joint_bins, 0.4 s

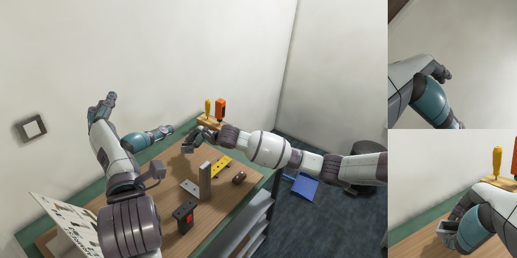R joints 41 35 -15 91 8 -57 96, 866 -431 101, 62 33 -71, 47 -88 1, 29, tips 22 34 153, 30 83 154, 6 84 154. L joints 63 28 -11 119 64 -51 68, 702 66 635, 14 -98 -11, -93 -9 -35, 119, tips 21 13 152, 30 -130 154, 6 -130 154. Torso joints 508. Camera 367 444 968, 37 -70 -61, -89 -45 -3

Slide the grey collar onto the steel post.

122 156 125 169 184 124 98 30 128 128 128 128 128 128 128 128 128 128 128 128 128 128 128 128 255 128 128 128 128 128 128 128 128 128 128
